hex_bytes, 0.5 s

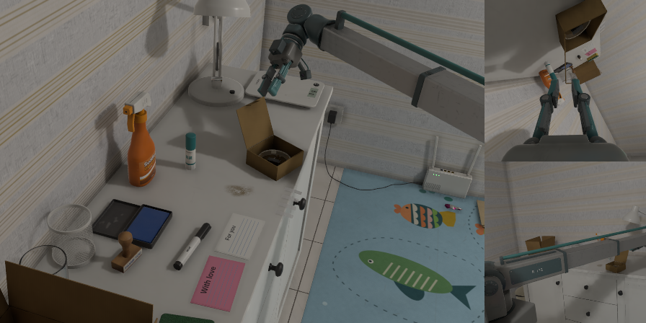R 109 671 1268, -39 51 -77, 67 -42 -61, 22. Camera 1619, 4 58 81, 100 -6 0

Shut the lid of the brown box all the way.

7F5808943800800800C41
